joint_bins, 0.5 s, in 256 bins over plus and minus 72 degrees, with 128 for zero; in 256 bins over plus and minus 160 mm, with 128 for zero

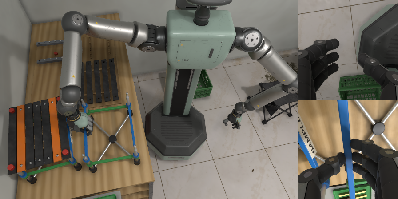R joints -22 123 -2 98 -59 31 11, 436 -542 1016, -2 7 -100, -17 98 8, 5, tips 0 -12 144, 23 11 146, 0 12 146, -23 12 146. L joints 40 55 -132 95 -4 -31 -155, 154 354 534, 0 0 -100, 0 -100 0, 30, tips 0 25 145, 23 -23 146, 0 -23 146, -23 -23 146. Torso joints 755. Base. Camera 918 -222 2050, -54 -1 -84, -1 100 0

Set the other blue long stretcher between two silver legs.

116 123 131 127 137 120 129 0 128 128 128 128 128 128 128 128 128 128 128 128 128 128 128 128 128 128 128 61 128 128 128 128 128 128 128 128 128 128 128 128 128 128 128 128
